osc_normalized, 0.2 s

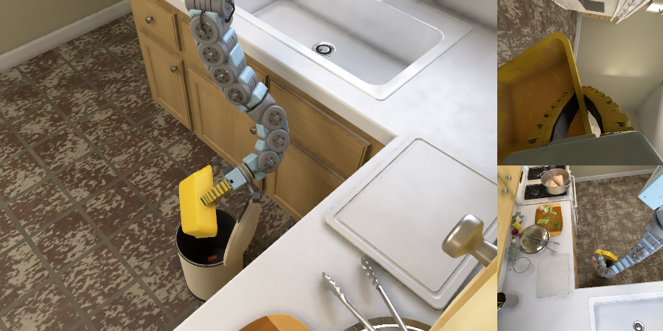R 317 -232 686, -18 -96 -22, 40 -28 87, 1. Camera 946 -640 1778, -46 43 -78, 69 73 -1

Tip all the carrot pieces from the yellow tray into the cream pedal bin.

[0.003, 0.003, 0.002, -0.007, 0.001, 0.008, 1.00]
